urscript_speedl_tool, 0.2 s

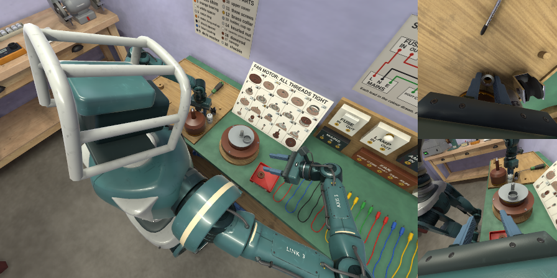R 216 716 322, -74 50 45, 52 0 86, 55. L -68 905 723, 0 100 0, 94 0 -34, 27. Base. Camera 928, -3 85 52, 100 3 0

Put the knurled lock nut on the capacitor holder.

speedl(in_tool([0.000, 0.000, 0.000, 0.00, 0.00, 0.00]), a=5) # right
rq_move(128) # right
speedl(in_tool([0.000, 0.000, 0.000, 0.00, 0.00, 0.00]), a=5) # left
rq_move(210) # left
set_base([0.000, 0.000, 0.00])
